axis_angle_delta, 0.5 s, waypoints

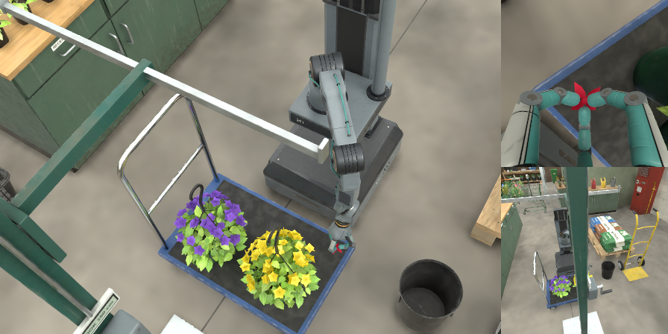R 456 264 263, 33 1 -94, 45 -88 15, 13, tips 0 -17 132, 12 7 132, -12 7 131. Camera 1293 699 2433, -39 -37 -84, -55 83 -12

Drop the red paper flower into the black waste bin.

position: -2.1 19.7 5.1; rotation: 0.72 -0.59 0.36 10.7; gripper: 0.0; thumb: 0.0 0.2 -0.1; index: -0.5 -0.3 -0.3; middle: 0.2 0.0 -0.1
